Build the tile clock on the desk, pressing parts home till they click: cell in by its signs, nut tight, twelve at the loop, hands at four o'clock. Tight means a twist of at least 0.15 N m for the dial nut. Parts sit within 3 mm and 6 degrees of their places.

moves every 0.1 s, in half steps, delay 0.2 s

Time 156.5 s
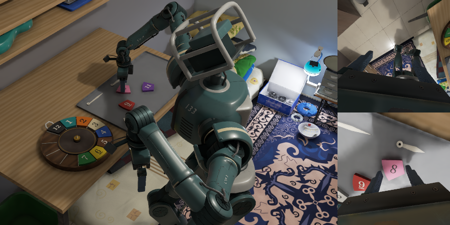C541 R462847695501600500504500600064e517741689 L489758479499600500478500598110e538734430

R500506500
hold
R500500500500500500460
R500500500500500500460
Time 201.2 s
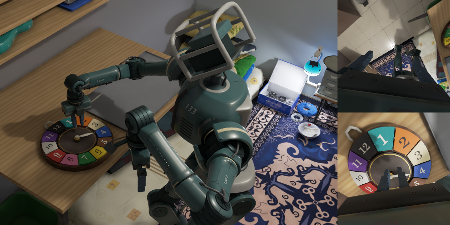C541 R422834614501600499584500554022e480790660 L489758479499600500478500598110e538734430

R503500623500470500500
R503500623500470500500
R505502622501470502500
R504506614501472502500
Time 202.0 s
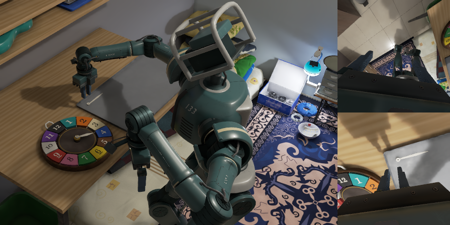C541 R423835662500600500556500583022e496777680 L490758479499600500478500598110e538734430

R499532498
R500516500
hold
hold
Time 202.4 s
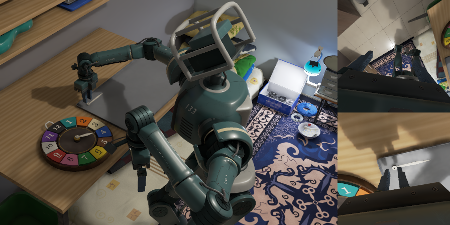C541 R423845665501600500553500585022e496779679 L489758479499600500478500598110e538734430

R500500500
hold
R500502500
R503510501498500501500
R504518500
R503522501
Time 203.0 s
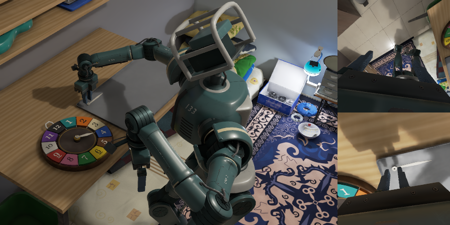C541 R423846665500600500553499585022e496780679 L490758479499600500478500598110e538734430

R503520501
R500516500
R500510500
hold
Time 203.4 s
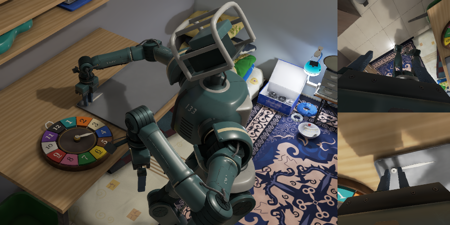C541 R424850665500600500553500585022e496781678 L490758479499600500478500598110e538734430

hold
R500500500
R500498500
hold
R498498501500500500478
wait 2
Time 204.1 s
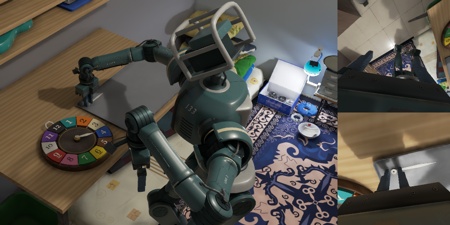C541 R424851665500600500553500585022e496781678 L489758479499600500478500598110e538734430

hold
hold
hold
R502478499
R501456497500498500500
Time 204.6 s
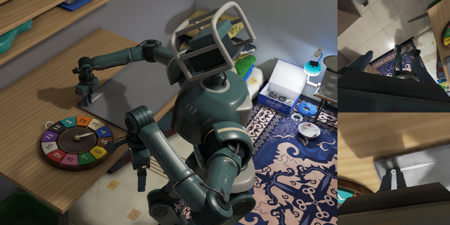C541 R424851665500600500553500585014e496781678 L490758479499600500478500598110e538734430

R498436490500492500500
R499432475500482500500
R499438451500466500500
R499456428499450498500
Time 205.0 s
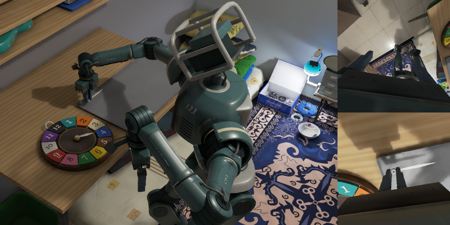C541 R424843664500600500551500586014e497778679 L490758479499600500478500598110e538734430

R499476404499436498500
R498492392499424498500
R498500386500420500500
R499502383498418501500
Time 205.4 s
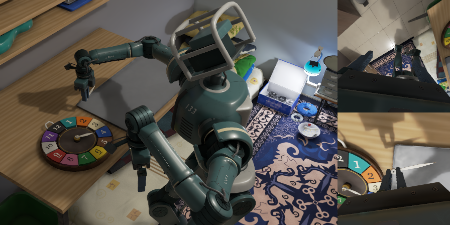C541 R423833650500600500519500598014e493778678 L490758479499600500478500598110e538734430

R499502383497418499500
R498500386499420498500
R498500392500424500500
R499500400498430501500
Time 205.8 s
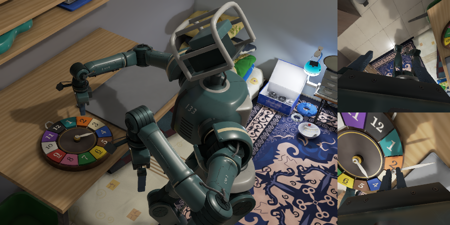C541 R423833629500600499468501595014e485784669 L490758479499600500478500598110e538734430

R499504423498446501500
R499506451500466500500
R500508477500482500500
R500506494
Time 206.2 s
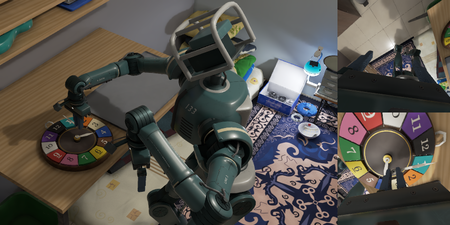C541 R423833606501600499422501562014e476787658 L490758479499600500478500598110e538734430

R500504500
hold
hold
R494504489
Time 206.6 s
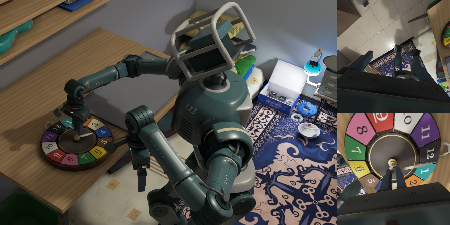C541 R423834603501600499417501556014e475788657 L490758479499600500478500598110e538734430

R489508483503500501500
R492512484
R497514492
R499514498
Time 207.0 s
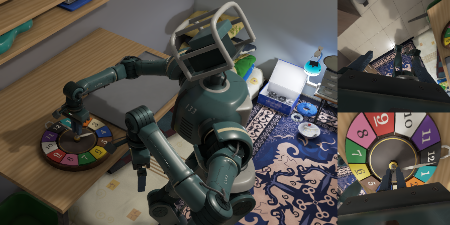C541 R422835601501600500417500556014e474788654 L489758479499600500478500598110e538734430

R501514502
R501516502
R501518502
R503518501
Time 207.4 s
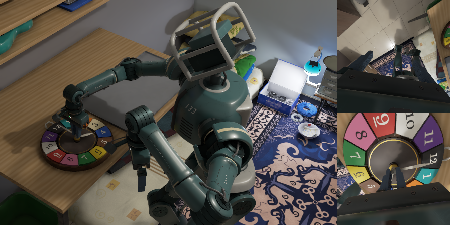C541 R421839600500600501417500556014e474789653 L489758479499600500478500598110e538734430

R503522501
R503524501
hold
hold
R503512501
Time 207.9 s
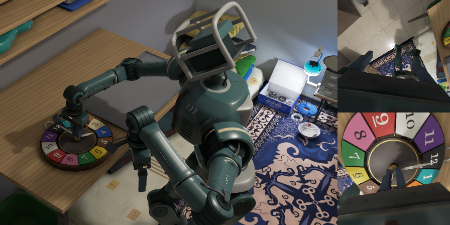C541 R421839600500600500417500556014e474790654 L490758479499600500478500598110e538734430

R501502502499500498510
R501500502499500498508
hold
hold
hold
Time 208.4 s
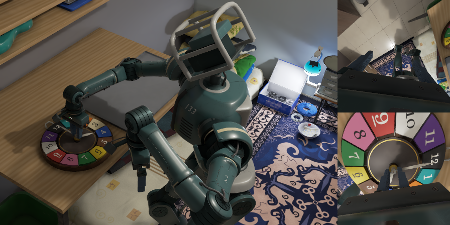C541 R421839600501600500417501556022e474790654 L489758479499600500478500598110e538734430

hold
R500480500
R507462506
R530468536
R558488566
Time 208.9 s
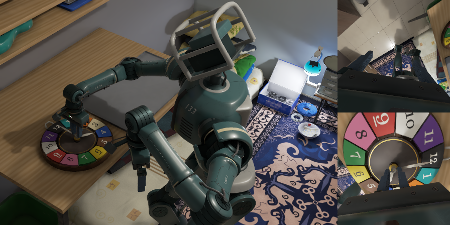C541 R421836601500600500417500556022e474789654 L489758479499600500478500598110e538734430

R576498589500498500500
R582498595
R583500597499498498500
R585500598499498498500
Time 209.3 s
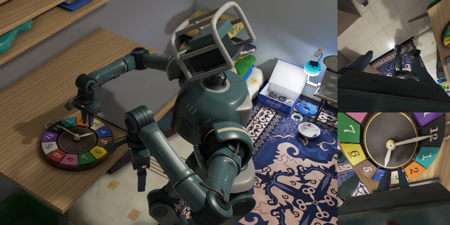C541 R432834612500600500417500556022e483785667 L489758480499600500478500598110e538734430

R583500597
R585500598500496500500
R584498599
R584498599501498497500
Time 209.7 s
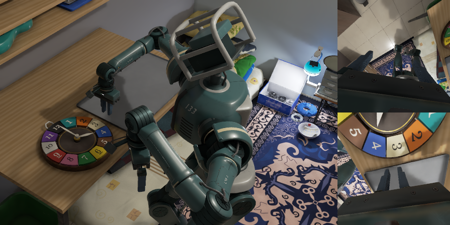C541 R451834635500600500416500554022e503768685 L490758479499600500478500598110e538734430

R584498599501498497500
R584498599
R584498599500498500500e566404478
R584498599500498500500e564424476
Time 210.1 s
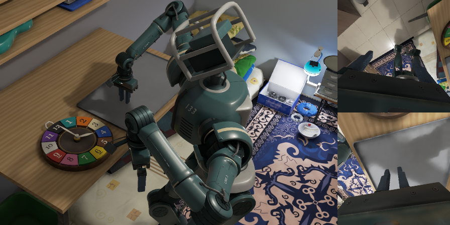C541 R467834653501600500415500552022e520739689 L490758479499600500478500598110e538734430

R581498598500498500500e557440477
R584500599e553454476
R584500599502496499500e554470480
R584498599e558484485
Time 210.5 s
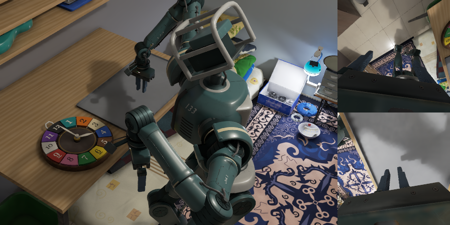C541 R486833676500600500414500551022e533722684 L490758479499600500478500598110e538733430

R585498598
R585500598500496500500
R585500597
R585500597501496497500
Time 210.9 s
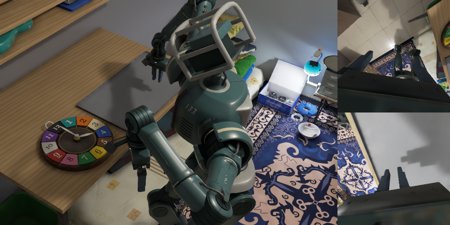C541 R502833694500600500414500550022e545718680 L490758479499600500478500598110e538734430

R585500597
R583500597501496497500
R585500597
R582504594502496499500
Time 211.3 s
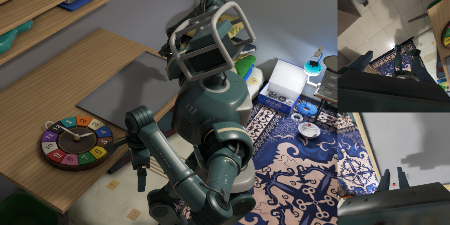C541 R522833717500600500412500548022e557723680 L489758479499600500478500598110e538734430

R565524572
R542548551
R520558525
R505552509
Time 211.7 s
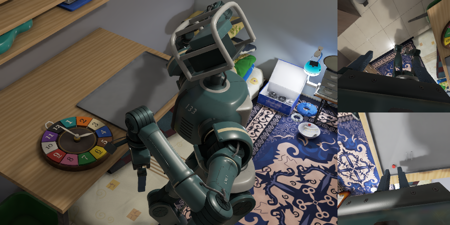C541 R537836734500600500411500547022e563733681 L490758479499600500478500598110e538734430

R501534502
R500516500
hold
hold
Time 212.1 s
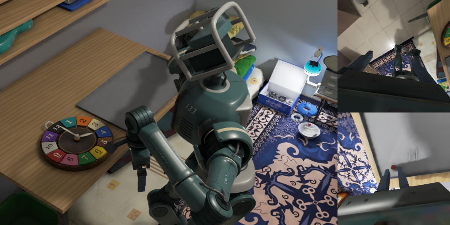C541 R538846736500600500411500546022e562741684 L489758479499600500478500598110e538734430

R498500501
hold
R500502500
R499510498497498499500
R497520497
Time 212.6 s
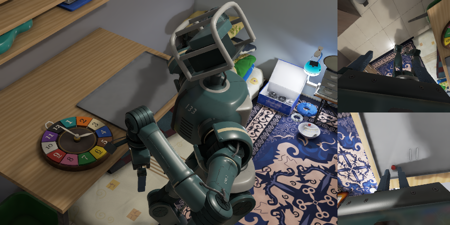C541 R538846736500600501411500546022e561742684 L490758479499600500478500598110e538734430

R497524497e500522504
R499522498
R500516500
R500510500
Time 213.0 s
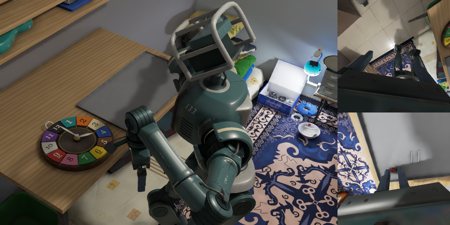C541 R538849736501600499411501545022e561744685 L489758479499600500478500598110e538734430

R500506500
hold
hold
R500498500
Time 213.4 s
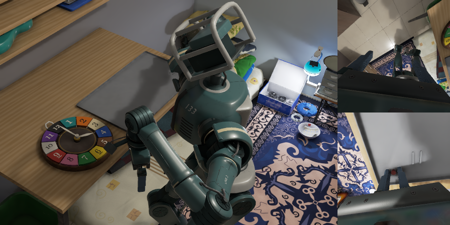C541 R538852736500600500411501546022e561746685 L490758479499600500478500598110e538734430

R500494500
R500494500
hold
hold
R500500500500500500478
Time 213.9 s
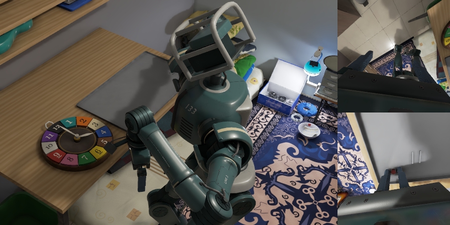C541 R538851736501600499411501546022e561746685 L490758479499600500478500598110e538734430

hold
hold
hold
hold
hold
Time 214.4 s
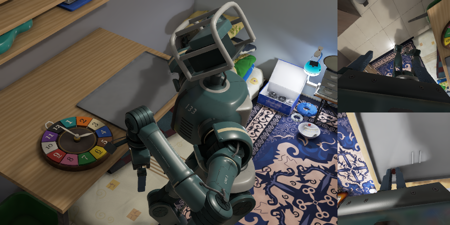C541 R538851736501600499411501546012e561746685 L490758479499600500478500598110e538734430

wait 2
R500478500
R499456496
R492434490
R482428479
R465436462
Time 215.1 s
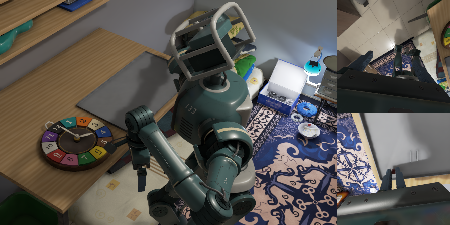C541 R538845735501600500411501546012e562742684 L490758479499600500478500598110e538734430

R449454442
R431476423501500502500
R422492411
R416500405
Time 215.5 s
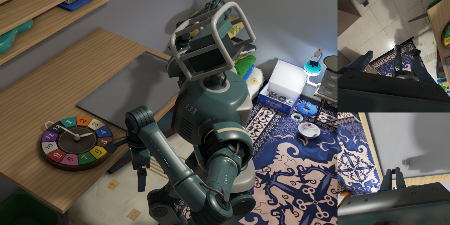C541 R529833726501600500411501546012e562729680 L490758479499600500478500598110e538734430

R415502403498500501500e456470501
R415500403
R416500405
R415502403
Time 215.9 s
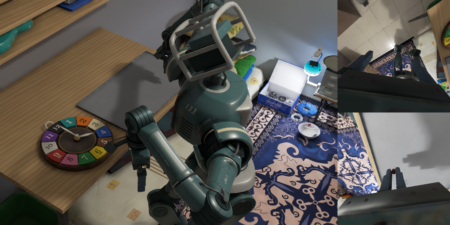C541 R514832708501600500411501545012e553720680 L489758479499600500478500598110e538734430

R415502403
R417500403e447510513
R417500403e451524518
R416500405499502503500e450536521
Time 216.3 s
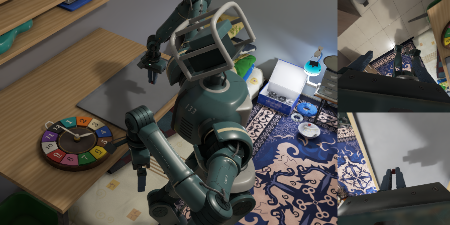C541 R497833688501600501411501545012e540717681 L489758479499600500478500598110e538734430

R416502405
R415502403498500501500
R417502403
R418502405
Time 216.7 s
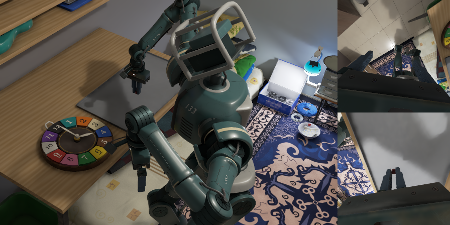C541 R477833666501600500411500546012e529724685 L490758479499600500478500598110e538734430

R415500403
R415500403
R415502403
R417502403
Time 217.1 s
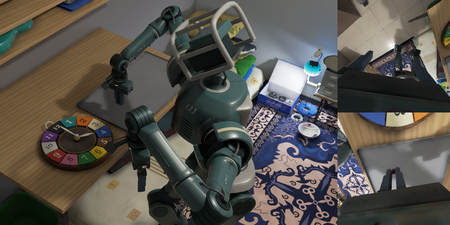C541 R460832645501600500411501545012e515746689 L490758479499600500478500598110e538734430

R417502403e407626432
R417500403e406598418
R417500403e409574410
R422502405
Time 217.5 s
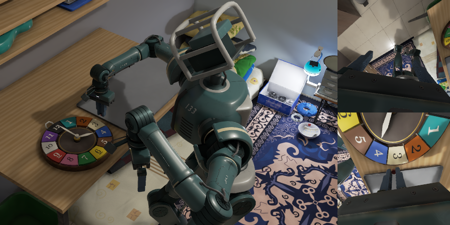C541 R442833626501600500411501546012e498777681 L489758479499600500478500598110e538734430

R428502416501500502500
R446504435
R464506456
R482508479
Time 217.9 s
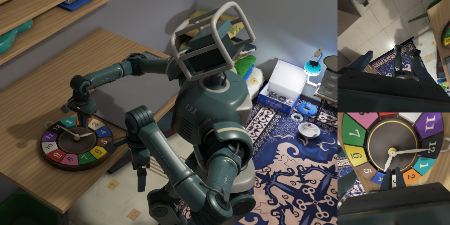C541 R426833607501600500411501546012e480789661 L489758479499600500478500598110e538734430

R493508494
hold
hold
hold
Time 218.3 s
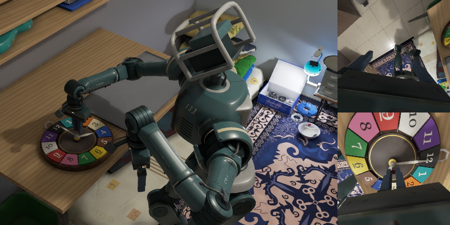C541 R423834603500600500411500546012e475790655 L489758479499600500478500598110e538734430

R496504489
R493510481
R494512483
R496512495
R500514500
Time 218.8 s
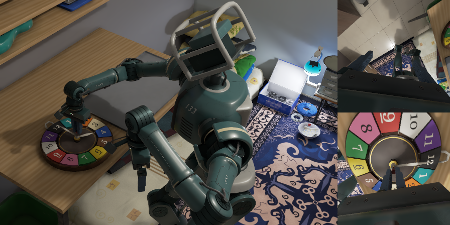C541 R422835601501600500411500546012e475791653 L490758479499600500478500598110e538734430

R503518501
R503518501
R503524501
R503526501
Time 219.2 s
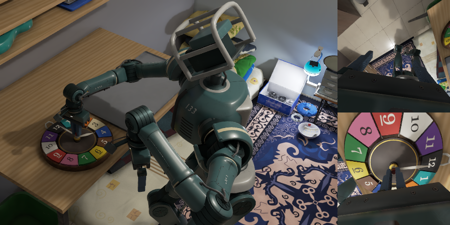C541 R421837600500600500411500546012e475791653 L490758479499600500478500598110e538734430

hold
hold
R503514501
R503502501501500497510
R503500501501500497506
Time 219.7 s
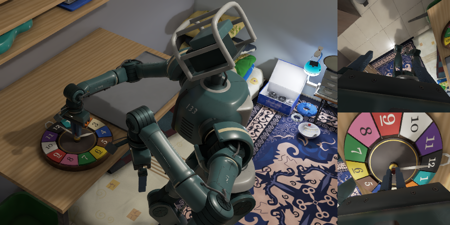C541 R421837600499600500411499546012e475791653 L490758479499600500478500598110e538734430

hold
hold
R499498498
R497490499
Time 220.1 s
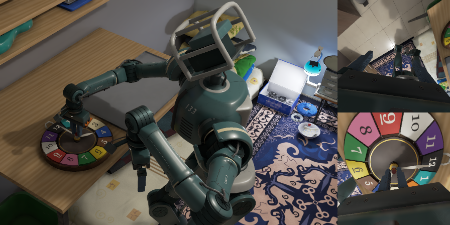C541 R422837600501600500411500546018e475791653 L489758479499600500478500598110e538734430

R500484500
R500486500
hold
hold
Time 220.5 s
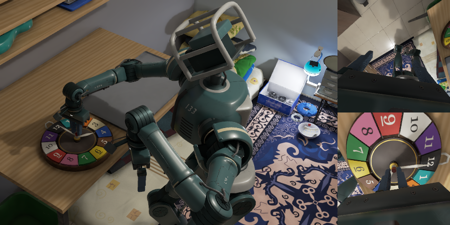C541 R422835600501600500411500546018e474791653 L490758479499600500478500598110e538734430

R500502500500500500482
hold
hold
hold
hold
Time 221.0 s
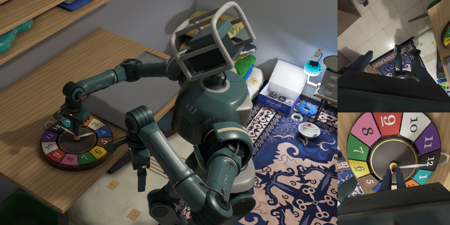C541 R422835600501600500411500546008e474791653 L490758479499600500478500598110e538734430

R500508500
R501514502
R503518501
R503524501
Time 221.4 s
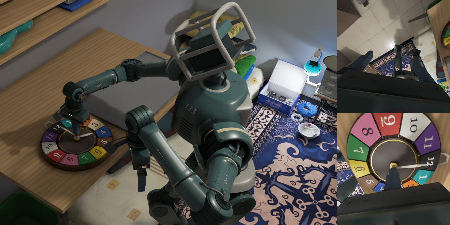C541 R421835600500600500411500546000e474791653 L490758479499600500478500598110e538734430

R503530501
R503538503
hold
hold
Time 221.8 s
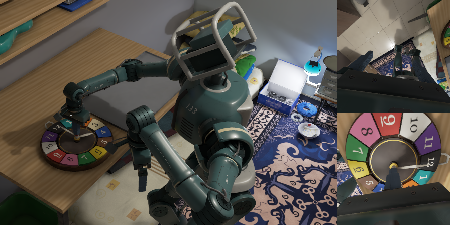C541 R421836600499600500411499546000e474791653 L490758479499600500478500598110e538734430

hold
R503514503
R506494500501496497510
R515474494499484498509
R527460486500470500522
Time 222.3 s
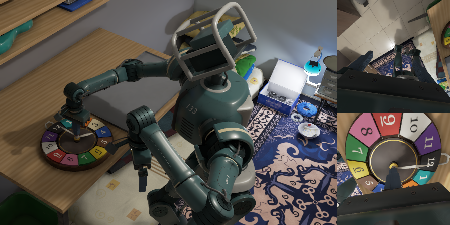C541 R421836600499600500411499546000e474791653 L490758479499600500478500598110e538734430

R540474475500452500500
R550496469499438498528
R555504465499432498500
R557504464500432500525
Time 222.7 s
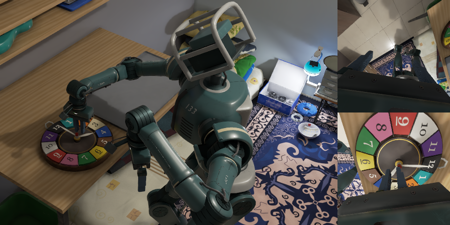C541 R426831598500600500405500532016e474789654 L490758479499600500478500598110e538734430

R557506464500432500500
R557506464500432500523
R557506464499430498500
R555506465499432498522e498510488
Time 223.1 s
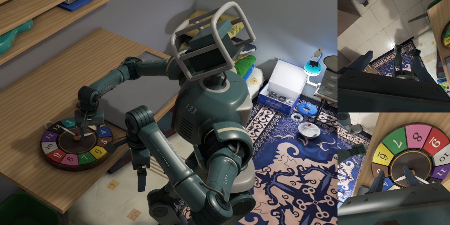C541 R438832590500600500403500477055e475789655 L490758479499600500478500598110e538734430

R555508465500432500500e497512486
R554512467500434500513e497510486
R542534476500448500500
R530560483500464500500
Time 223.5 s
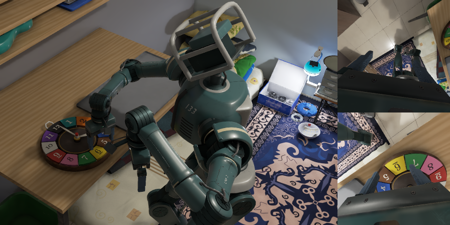C541 R450833583500600500426500433085e474791653 L490758479499600500478500598110e538734430

R516574492499482498500
R504572499
R493550505500500500500
R486526507
